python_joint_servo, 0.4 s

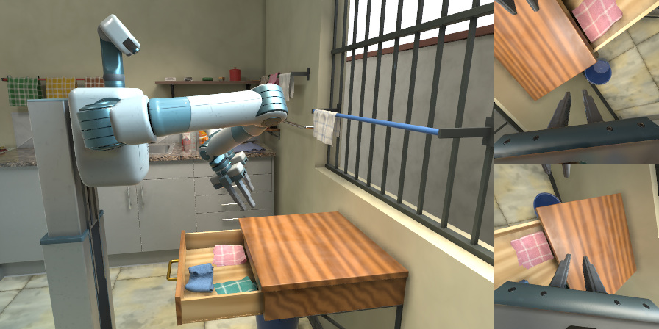R joints 98 0 -120 126 54 -82 72, 486 41 943, 51 0 -86, 76 -46 46, 30. L joints 80 55 -102 139 42 -80 -27, 518 244 942, 48 -1 -88, -78 46 -43, 29. Torso joints 772. Base. Camera 303 -1086 1372, 15 96 -23, 99 -16 -1
right.servo_j([1.712, 0.008, -2.087, 2.202, 0.938, -1.432, 1.260])
right.gripper.move(0.030)
left.servo_j([1.392, 0.958, -1.778, 2.422, 0.726, -1.401, -0.471])
left.gripper.move(0.029)
torso.move(0.772)
base.move(0.000, 0.000, 0.000)

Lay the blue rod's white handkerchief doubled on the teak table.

right.servo_j([1.727, 0.020, -2.102, 2.199, 0.930, -1.416, 1.207])
left.servo_j([1.382, 0.967, -1.771, 2.424, 0.694, -1.407, -0.433])
